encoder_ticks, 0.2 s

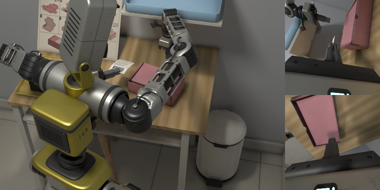R joints 100 5 -110 51 110 -82 -52, 566 -48 181, 0 1 -100, 100 9 0, 0. L joints 40 62 -93 127 -72 -47 30, 404 113 140, 84 -54 1, 1 -1 -100, 0. Torso joints 374. Base. Camera -767 -771 1457, 59 38 -71, 53 -85 -1
3187,2106,796,2630,3304,1118,1454,0,2500,2754,985,3489,1228,1511,2393,0,374,0,0,2048

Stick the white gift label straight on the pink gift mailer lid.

3187,2106,796,2630,3304,1118,1453,0,2536,2637,993,3433,1323,1527,2310,0,375,0,0,2048
